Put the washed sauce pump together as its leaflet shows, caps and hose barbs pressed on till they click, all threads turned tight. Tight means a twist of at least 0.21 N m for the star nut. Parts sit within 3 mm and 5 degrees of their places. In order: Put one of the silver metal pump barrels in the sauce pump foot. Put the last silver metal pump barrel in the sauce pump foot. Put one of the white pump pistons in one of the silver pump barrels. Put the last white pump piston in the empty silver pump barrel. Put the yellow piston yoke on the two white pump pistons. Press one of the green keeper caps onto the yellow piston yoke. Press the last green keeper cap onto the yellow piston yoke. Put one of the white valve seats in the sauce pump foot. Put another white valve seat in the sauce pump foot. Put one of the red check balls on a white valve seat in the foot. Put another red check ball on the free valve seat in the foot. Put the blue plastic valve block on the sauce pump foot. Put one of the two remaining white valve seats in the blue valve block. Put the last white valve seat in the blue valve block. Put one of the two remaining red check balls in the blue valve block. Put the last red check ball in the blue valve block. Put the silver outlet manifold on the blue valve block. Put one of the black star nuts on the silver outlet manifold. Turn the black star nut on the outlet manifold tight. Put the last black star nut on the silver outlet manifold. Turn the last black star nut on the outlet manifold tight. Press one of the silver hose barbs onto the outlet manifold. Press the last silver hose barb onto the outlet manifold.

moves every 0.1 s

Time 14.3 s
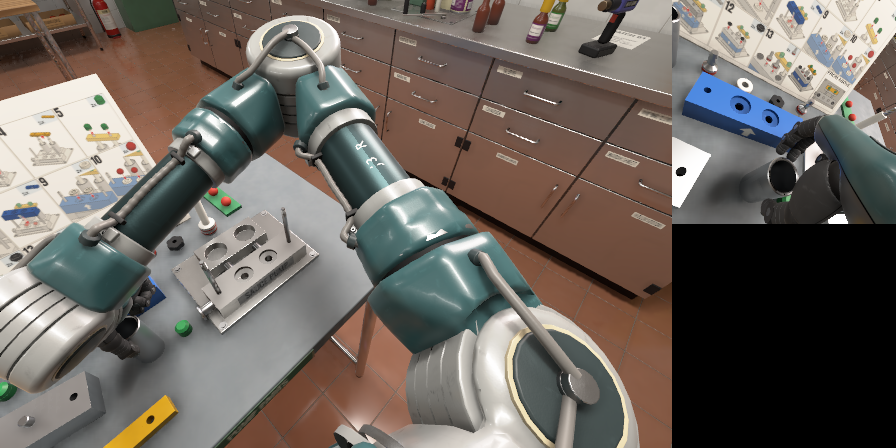C549 R427605298500600500448500586051t515514624i524580625m506580626r490540566l479539560e489537339 E453549

hold
Rt500503500i500497500m500497500
Rt500508500i500491500m500491500
Rt500512500i500488500m500488500
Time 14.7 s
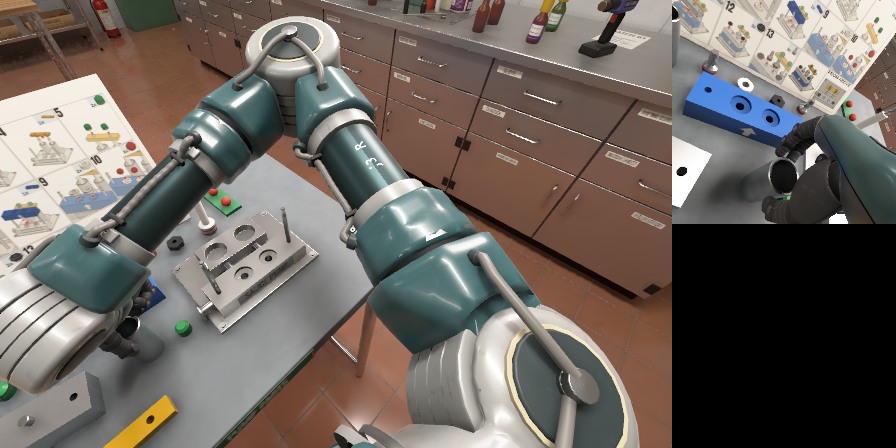C549 R427605298500600500448500586041t515518624i524574625m506574625r490540566l479539560e489537339 E453549

Rt500511500i500488500m500488500
Rt500501500i500500499m500500499r500500499
Rt501516496i499495498m500496497r500500498l500500498
Rt503531490i498488496m500489495r500500497
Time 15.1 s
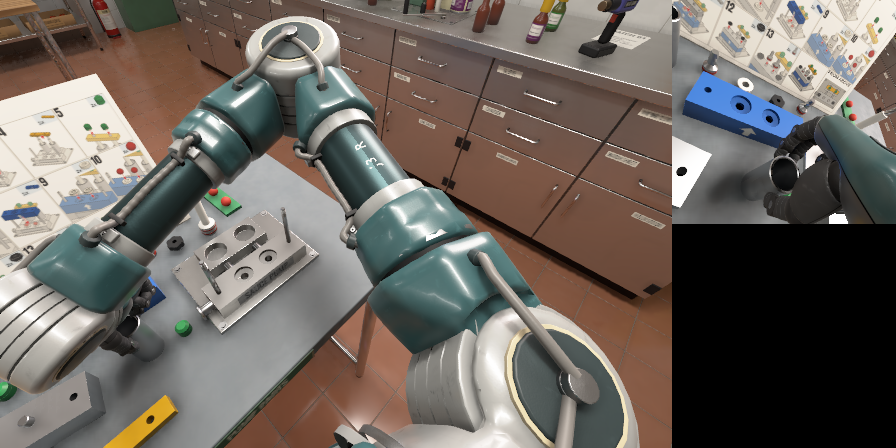C549 R427605298500600500448500586033t515522624i524571625m506571624r490540565l479539559e489537339 E453549

Rt504536486i498483495m500485494r500500497l500500497
R500498499t504534487m500484494r500500497
R501490500t504536486i497479494m499481493r500500497l501501498
R502480502r500500497l501501498
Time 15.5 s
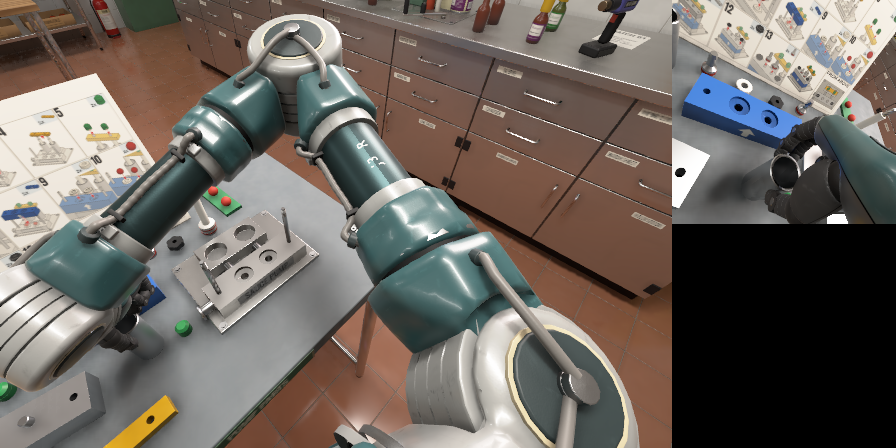C549 R427604298500600500448500586031t515524624i524571625m506570624r490540562l479540556e490536339 E453549

R506469510r500500497l501501498e520483505
R511464521l500500498e534480509
R518469534r500501497l500500498e547487513
R523480543e556498515
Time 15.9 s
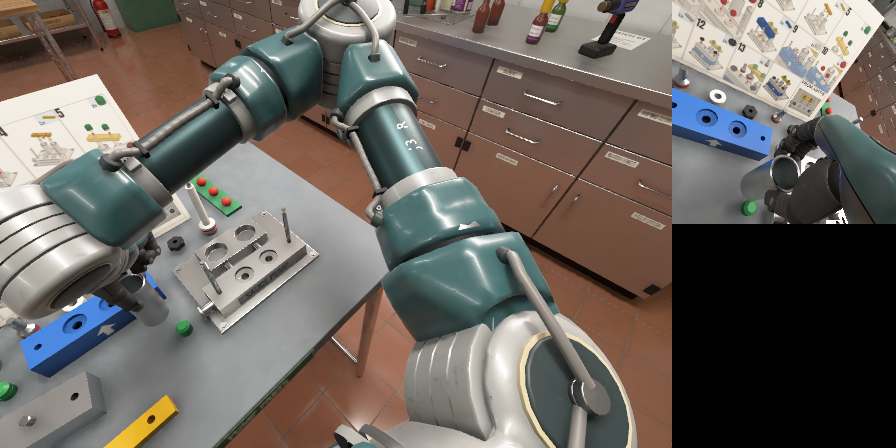C549 R432592308500600500448500586031t515524624i524570625m505569624r490540558l479540553e502530343 E453549

R525491548l500501498e560507515
R525497550e560510511
R526501550r499501499e559513507
R526501549e556514503
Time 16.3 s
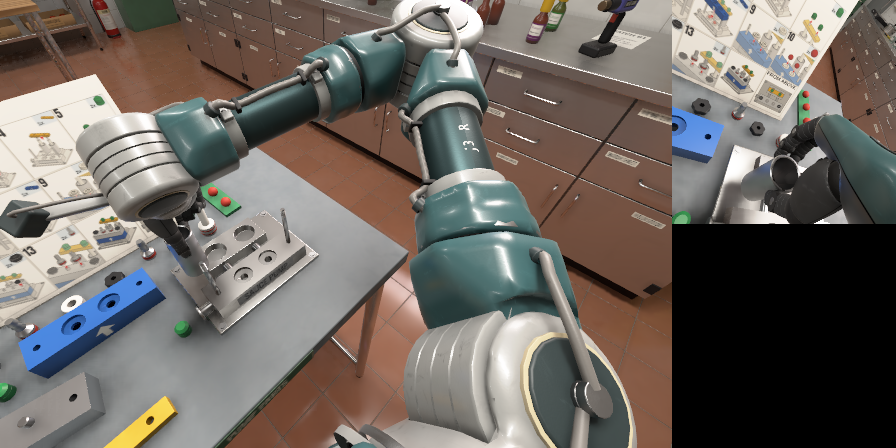C549 R441591326500600500448500586031t515524624i524570625m505569624r490541557l478541552e526534347 E453549

R525502547e552516500
R523502545r500501499e546514497
R520503539e538513496
R516502532e528508495
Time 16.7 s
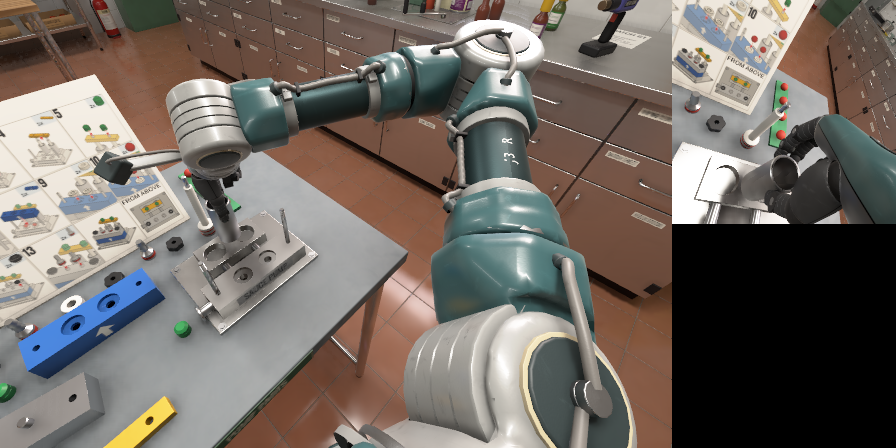C549 R451592346501600500448501585031t515524624i524570625m505569624r490542556l478541551e544539346 E453549

R512504521
R508504513
R504502505501500501500
R501500501
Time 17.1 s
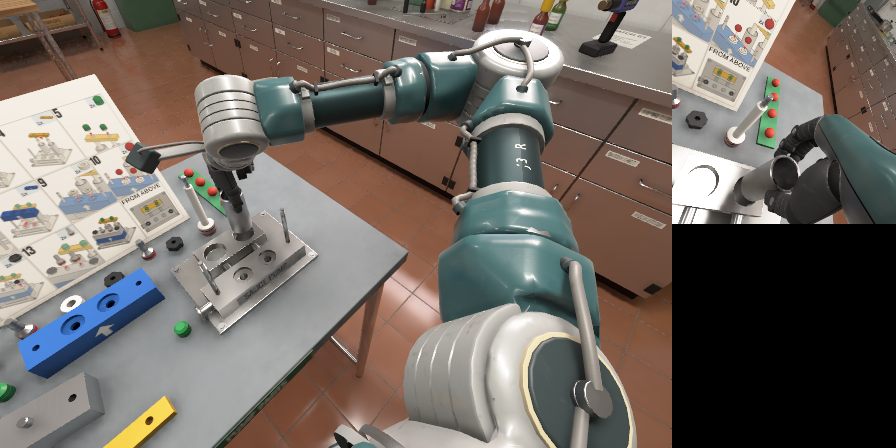C549 R454594351500600500448500586031t515524624i524570625m505569624r490542556l478541551e549541345 E453549

hold
hold
R500500498
R500501497t502536486m501483494r500501499
R501502496
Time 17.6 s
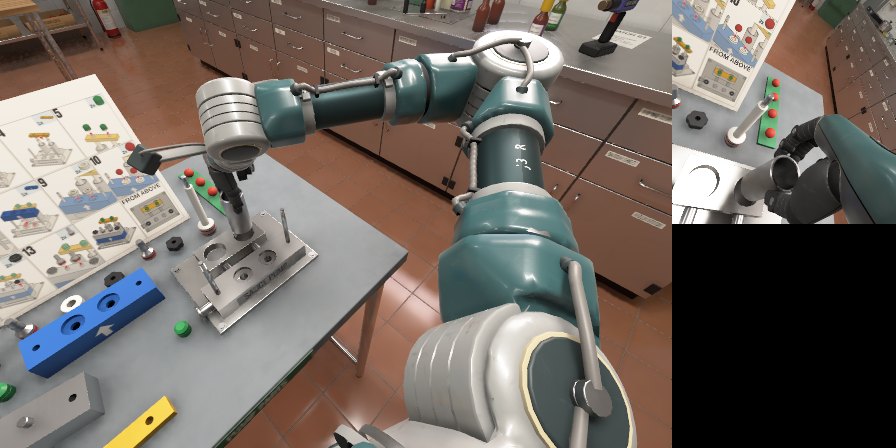C549 R454594351500600500448500586031t515524624i524570625m505569624r490542556l478541551e550542345 E453549

R501503496
R501503496501500500500
R501503496
R500502496
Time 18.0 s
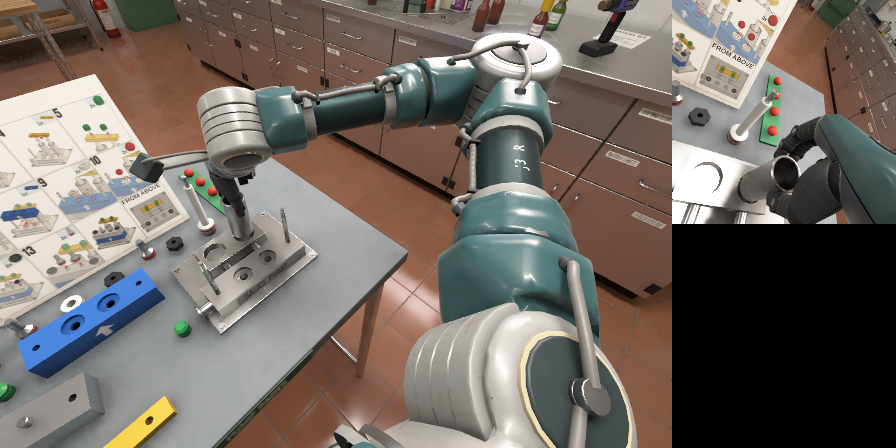C549 R454596350500600501448499585031t513524624i524570625m506570625r490543556l478541551e550542345 E453549

R500502498t505536486
R500502498
R500502499
R500502498
